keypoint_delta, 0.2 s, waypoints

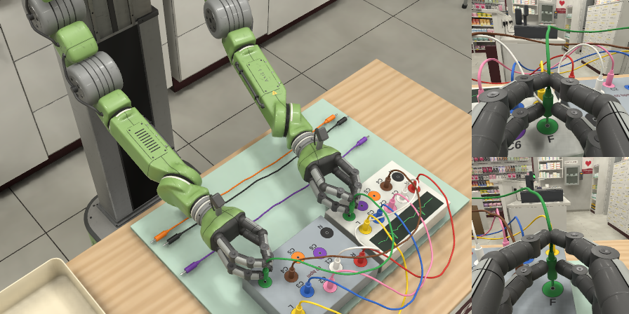R 39 967 595, 66 0 -75, -75 2 -66, 0, tips 18 -5 147, 18 6 148, -18 12 147, -18 -10 146. L 220 974 750, 46 4 -89, -89 -1 -46, 0, tips 18 5 147, 18 -7 148, -18 -13 147, -18 9 148. Base. Camera 1082, -1 75 67, 100 1 0

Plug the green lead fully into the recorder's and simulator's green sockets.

R500507500t500509496i500487494m500490496r500509496 L501508500495499498503500502t500493497i500511495m500510496r500486494
